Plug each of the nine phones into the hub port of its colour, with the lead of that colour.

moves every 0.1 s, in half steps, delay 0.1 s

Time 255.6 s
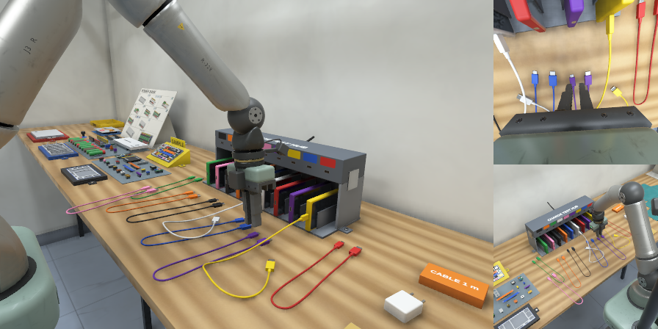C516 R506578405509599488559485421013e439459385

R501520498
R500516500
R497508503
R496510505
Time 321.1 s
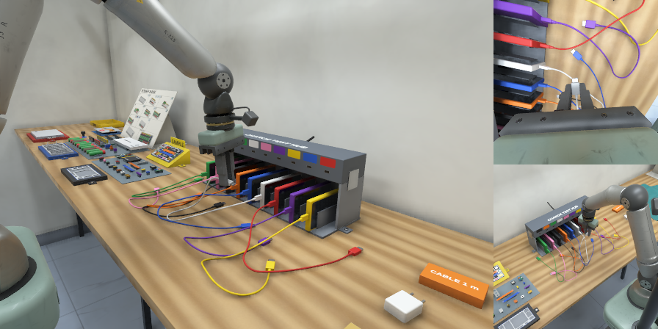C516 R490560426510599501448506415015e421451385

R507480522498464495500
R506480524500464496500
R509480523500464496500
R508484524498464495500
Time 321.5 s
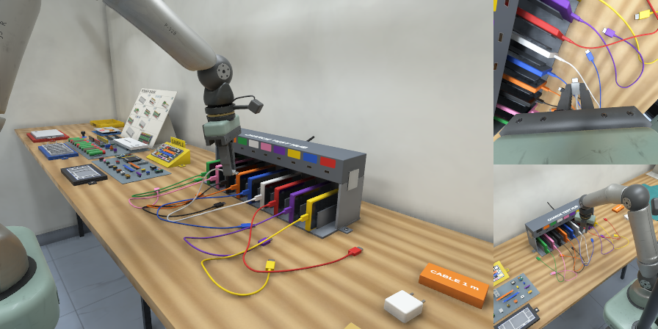C516 R492555431513599503474506404015e420450384

R506486528498464495500
R506490528500464496500
R508492529500464496500
R508496531500464496500
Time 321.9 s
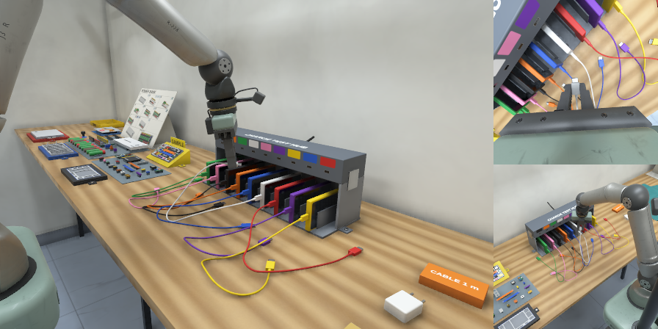C516 R493552436516599506502506400015e421451385

R508498531498464495500
R508498531498464495500
R506500530500464496500
R507500533500464496500
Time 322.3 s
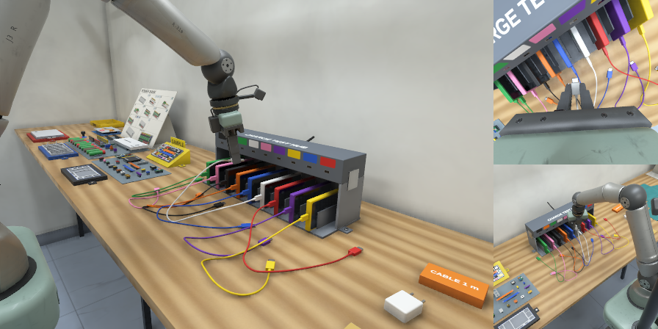C516 R495552443517598509529504405015e423452386

R508500531500464496500
R506500530498464495500
R507498533500466496500
R509500544500472496500
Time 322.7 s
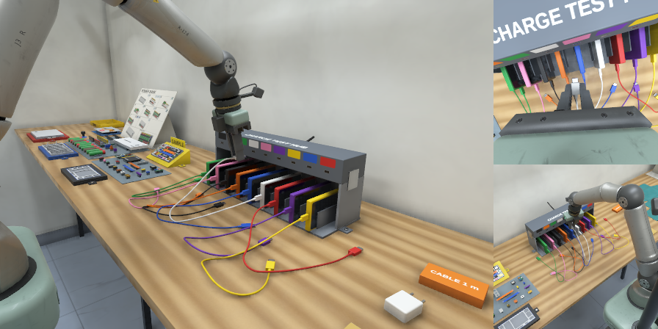C516 R496552450518598513555501416015e426453388

R514502553500478496500
R517502550
R519502539500496500500
R513500522
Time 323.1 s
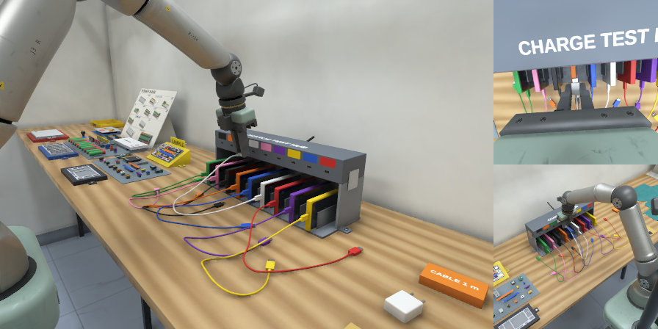C516 R499552461518597515565500424015e430457392

hold
hold
R500500500
hold
R505500504
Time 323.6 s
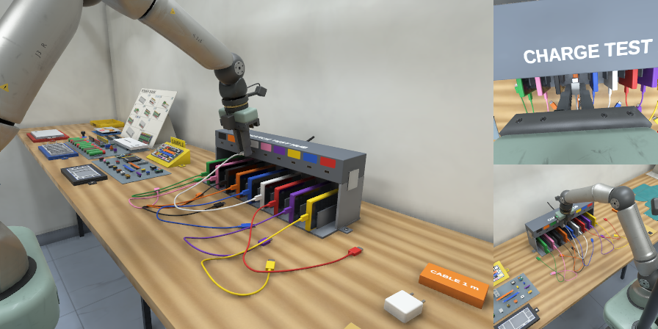C516 R501552462517597515565500424015e432459394

R510500508
R512500509
R510500508
R510500508
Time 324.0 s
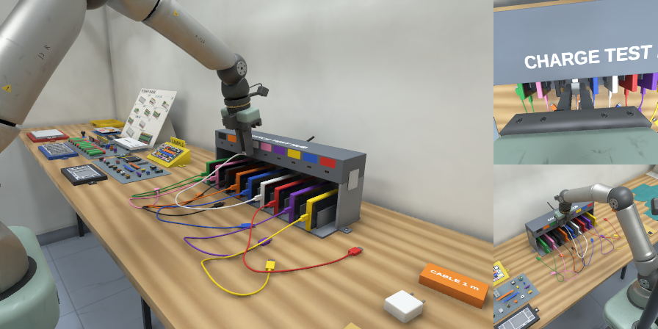C516 R502552464517597515565500424015e433460396

R513500511
R517500513
R518500515
hold
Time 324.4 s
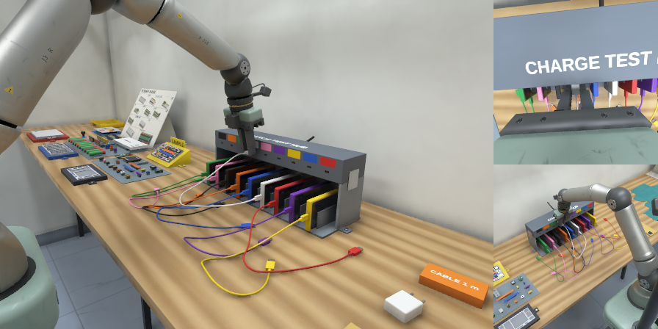C516 R503552465516598514565500424015e435462397

R511500511
hold
hold
R506500507
R501500503504500495510
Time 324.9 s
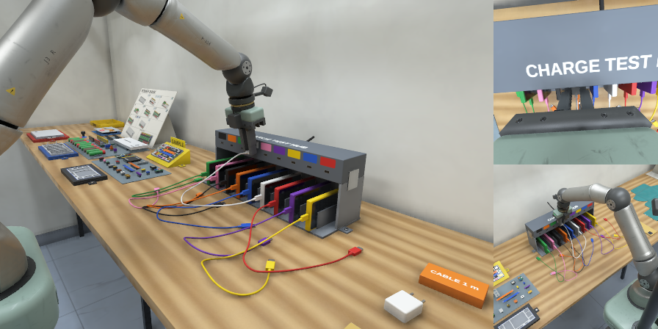C516 R504552465516598514565500424015e435462398

R502500501503500497508
hold
R500500500
hold
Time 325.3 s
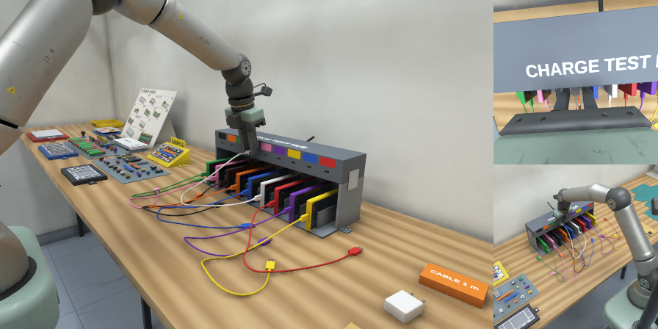C516 R504552465517597515565500424023e435462397

hold
hold
R493482495
R485466488497502501500
R468470473493504508500
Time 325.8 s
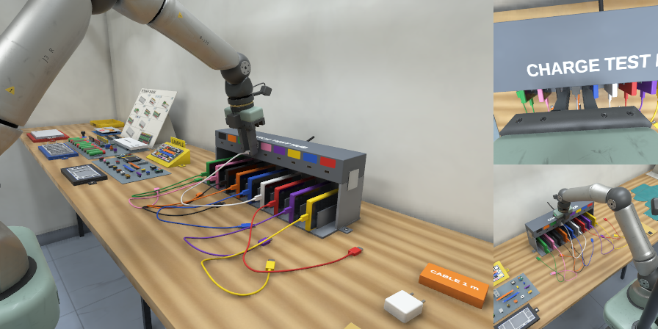C516 R504551465517597515565500424023e434461396

R452488458489504513500
R436496443487504517500
R427500438486506520500
R436502448487506518500
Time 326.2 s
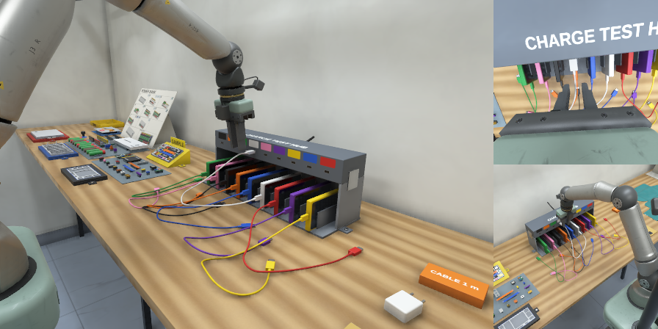C516 R494546456510599508563500422023e429456392

R456500464489504513500
R477500481
hold
R500500500499500502500
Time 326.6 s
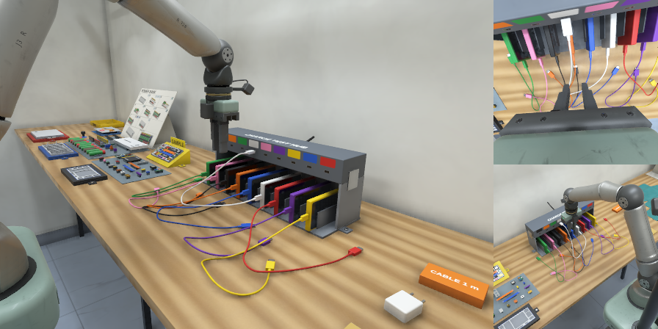C516 R484546448501600500561500421023e425453388

hold
hold
R499524485500498500477
R498548471500496500500
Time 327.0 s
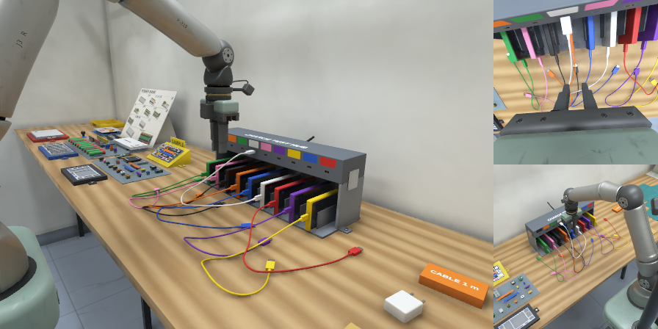C516 R484546448500600500561500421023e425453388

R497566473500494500500
R497578486
R498592495500496500500
R501598498500496500500
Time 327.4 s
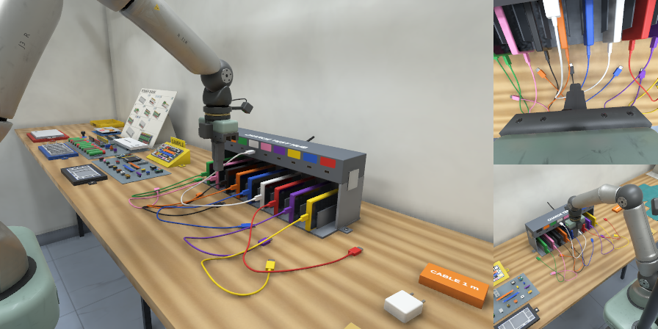C516 R483560443500600500563500423000e428455389

R500590500
R499574504
R493544512
R488520519500500500523
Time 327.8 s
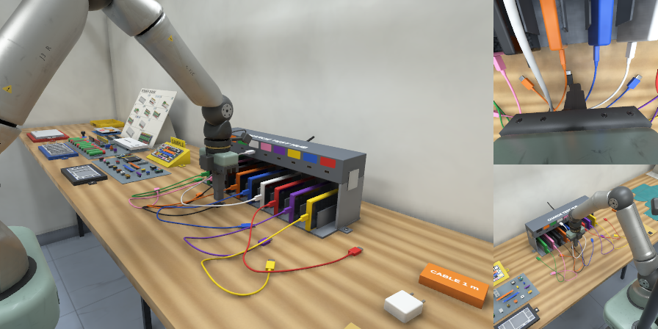C516 R483581443500600500565500424000e435462397

R491504514
hold
hold
R500500500
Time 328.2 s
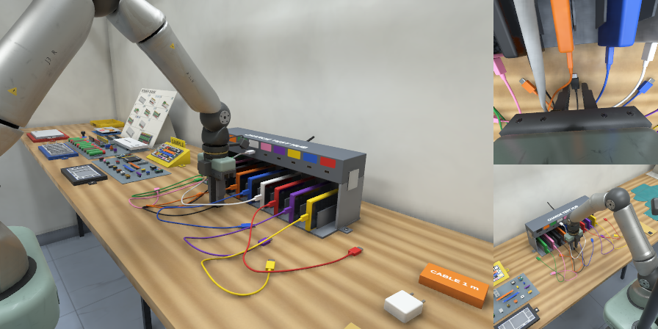C516 R481582446500600500565500424023e435462398

R499508502
R500512500500500500477
R500508500
hold
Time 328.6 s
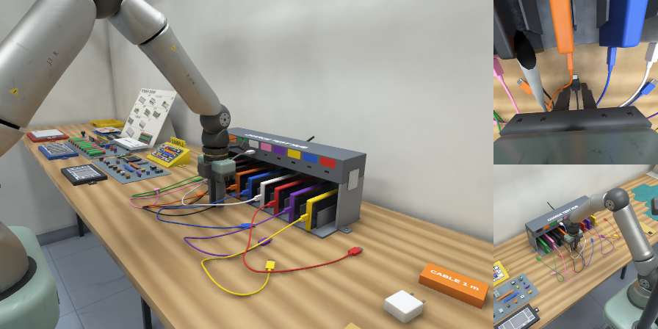C516 R481583446500600500565500424015e435463399

R500502500
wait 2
R504482489
R506460479
R505432482
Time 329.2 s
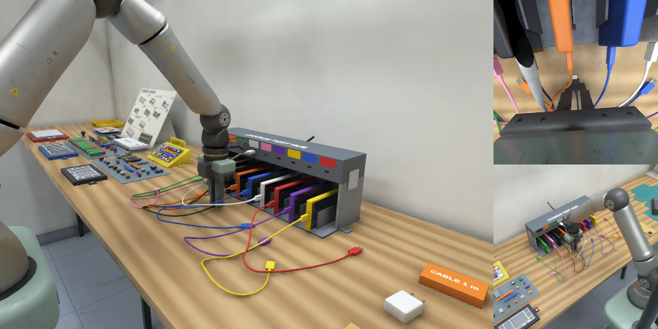C516 R482582445500600500565500424015e435462398

R502412494
R500400500
R499398502
R498408510
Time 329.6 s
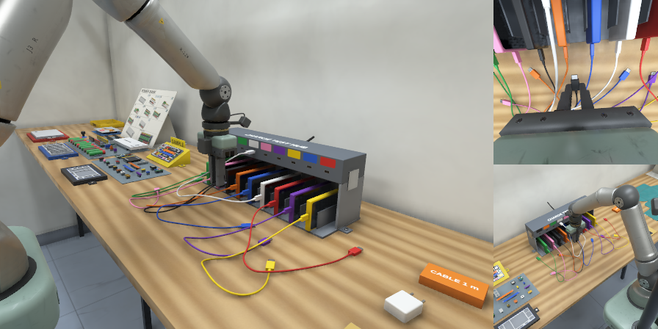C516 R482564443500600500565500424015e429455390

R496424522500498500500
R491452546
R485476572
R482494592
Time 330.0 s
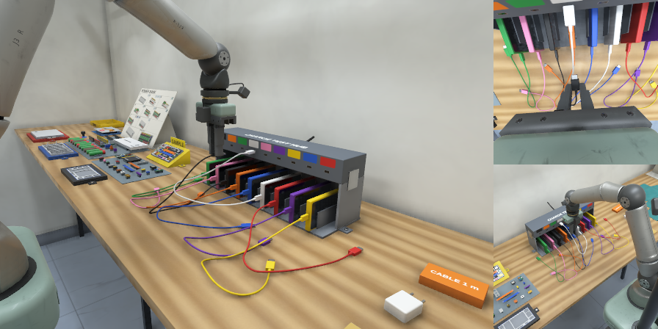C516 R481547448500600500565500424015e424453388

R479500599
R478502603
R478502603
R482504598
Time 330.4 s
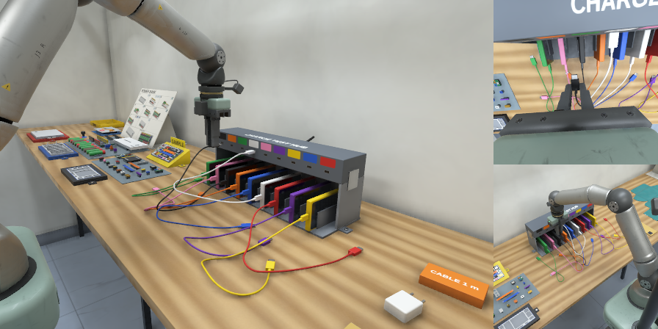C516 R477547469500600499565500424015e427459399

R487508589
R498518566
R507522537
R509514514
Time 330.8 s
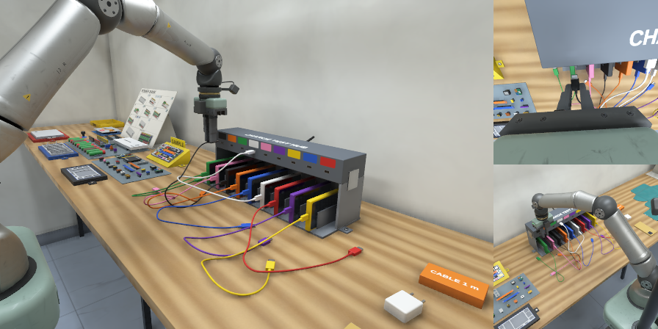C516 R474549488500600499565500424015e430469412

hold
R500500500
hold
hold
hold
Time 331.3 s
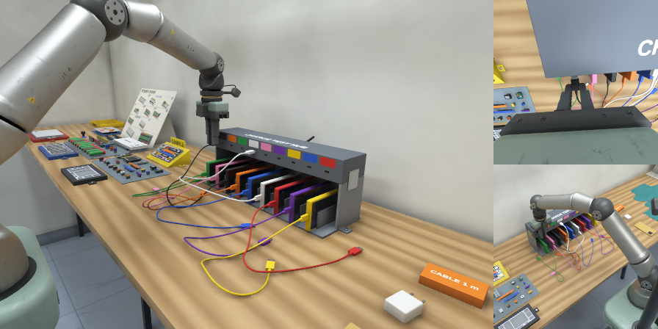C516 R475551490500600500565500424015e431471414

R505500504
R509500510
R511500511
R510500508
R510500506
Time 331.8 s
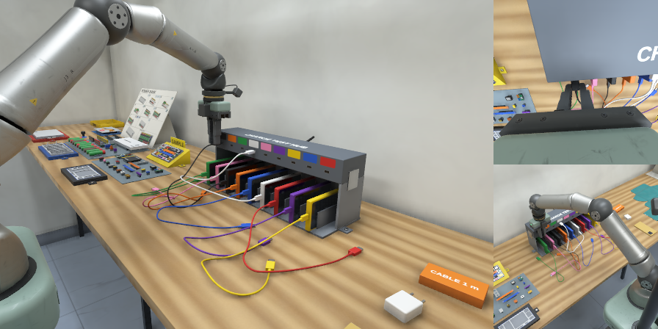C516 R476551491500600500565500424015e432473415

R514500509
R518500515
R518500515
R515500512
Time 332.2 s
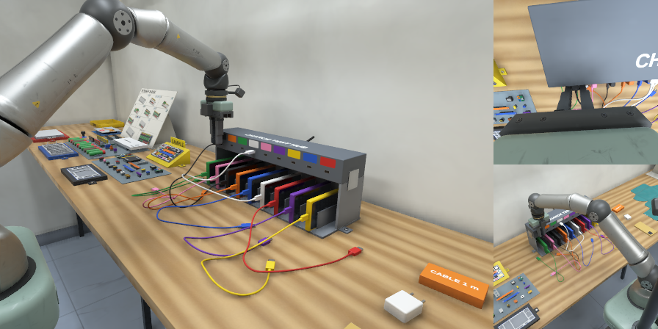C516 R478551492499600499565500424015e433476417

hold
hold
R507500505
R501500503504500495510
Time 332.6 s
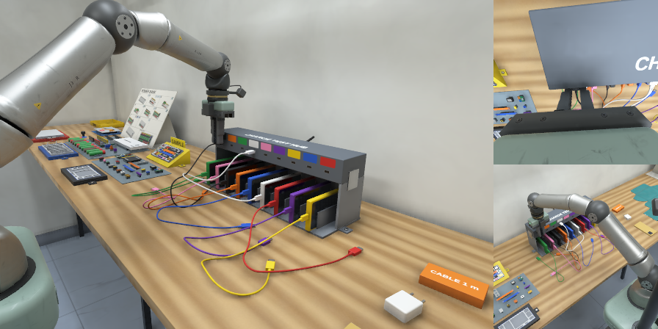C516 R478551493498600498565500424015e434477418

R500500500503500497508
hold
hold
hold
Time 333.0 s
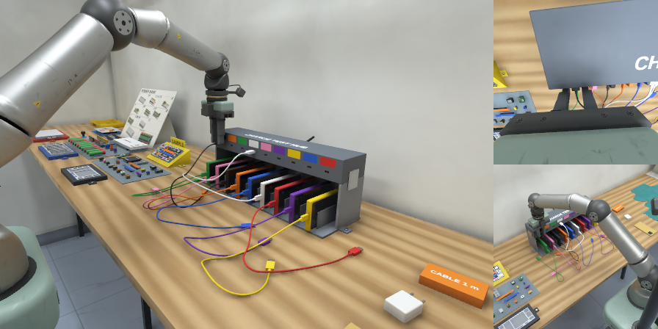C516 R478551493500600500565500424023e433475417

hold
R494486493500496500500
R489474485500490500500
R488476476500480500500
R489492472500470500500
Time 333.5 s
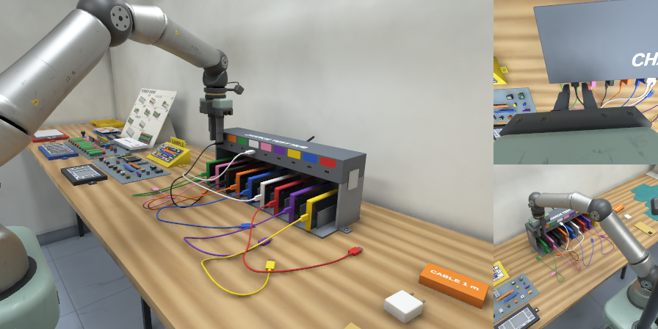C516 R477548491500600500568500427023e432473415

R490498470500464500500
R490498470500462500500
R490500470500464500500
R488502470500464500500
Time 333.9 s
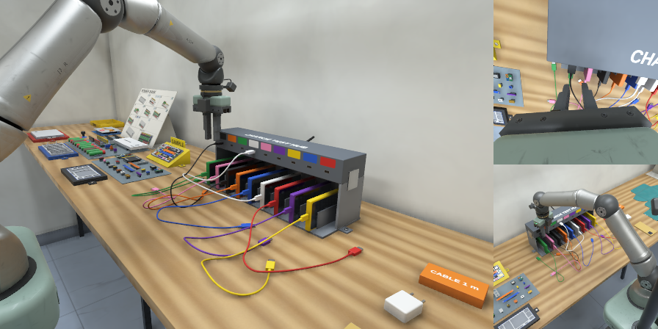C516 R475546485500600500584500446023e431467408

R488500470500464500500
R490500470500464500500
R490500470498464499500
R490498470498464499500
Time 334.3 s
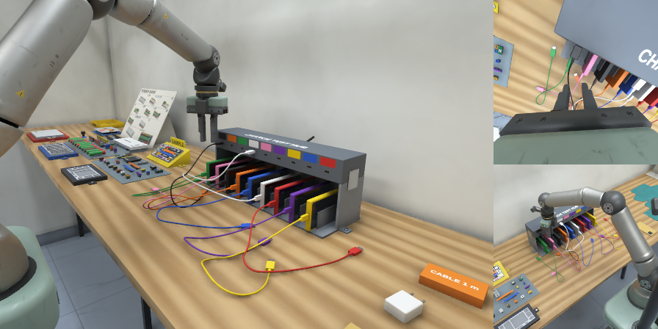C516 R472547478500600500596500471023e430462402

R489500472499466502500
R491500473500468500500
R496500483500480500500
R498498495
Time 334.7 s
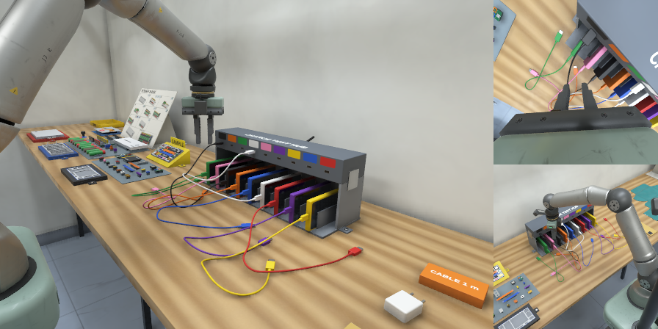C516 R470547472500600500600500497023e429459397

hold
hold
R510516485513502501477
R520532471526502499500
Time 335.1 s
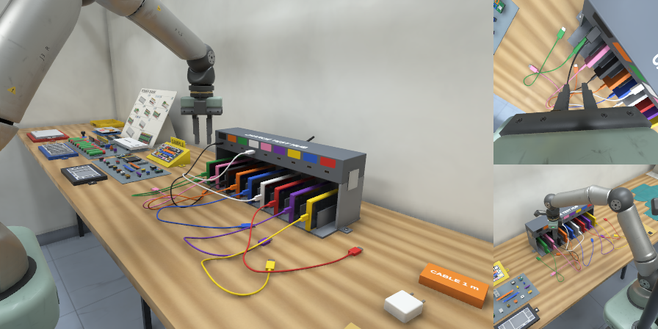C516 R470546471500600500600500500023e428458396

R521540467532502500500
R515548478534502500500
R509558493535502498500
R503568503535504498500
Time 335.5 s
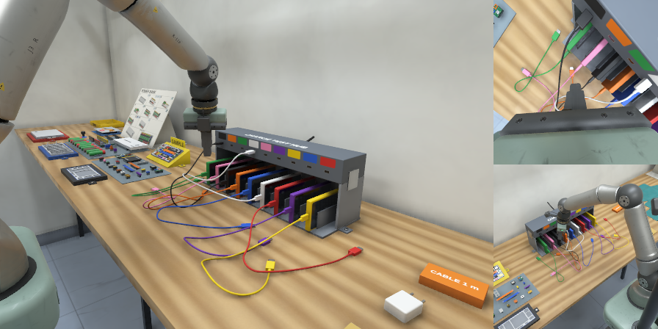C516 R474555466500598522600500499000e429455387

R502578507530504499500
R502584505522502500500
R499578504511500500500
R492564503504500500500
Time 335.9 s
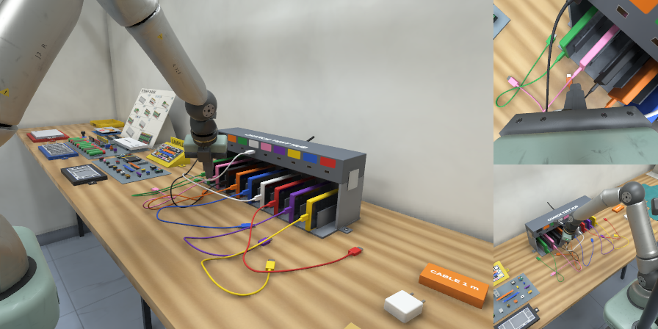C516 R475572467502590543600500497000e439458384

R480536507
R474514512500500500523
R479502509
hold
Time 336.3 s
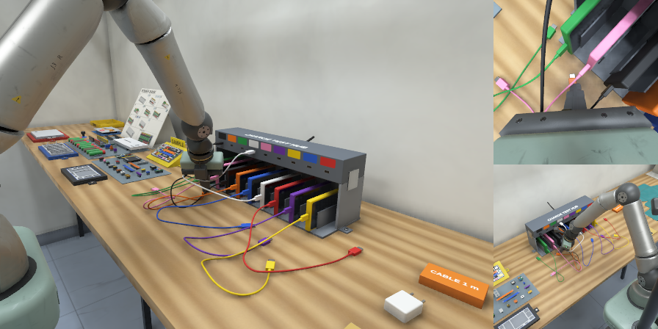C516 R470581469502590544600500497018e443462387

hold
R500502500
R500508500
R500514500
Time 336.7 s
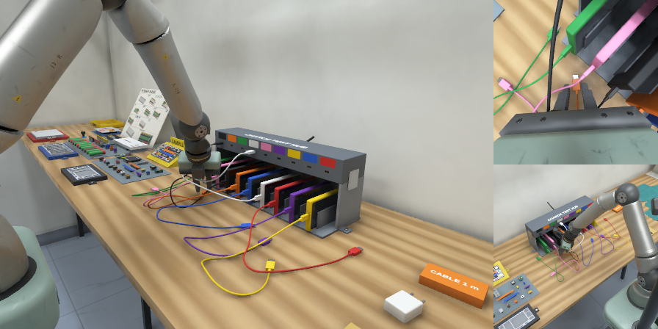C516 R470581469502590544600500497023e443462387

R500512500
hold
hold
R500500500500500500477
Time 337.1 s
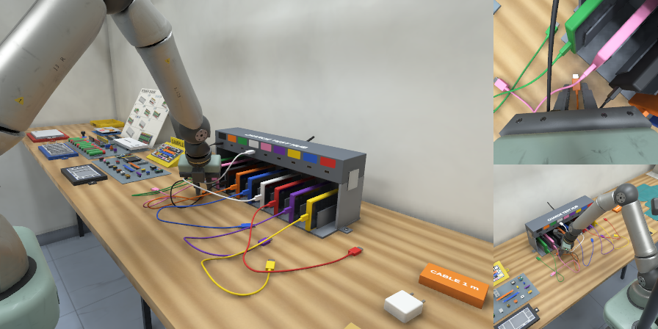C516 R470583469502590544600500497023e444463388

hold
hold
hold
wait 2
R505490481
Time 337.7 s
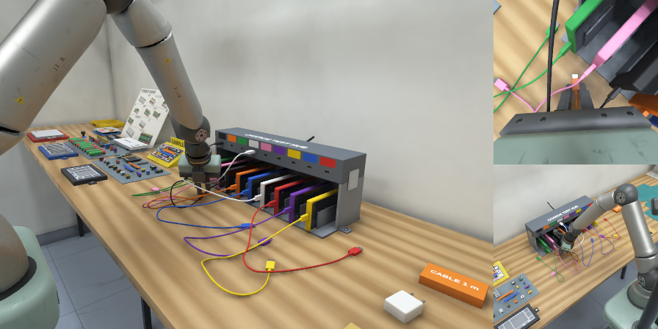C516 R470583469502590544600500497015e444463388

R510476463500502500500
R510462468500512500500
R506452483500524500500
R505442493500530500500
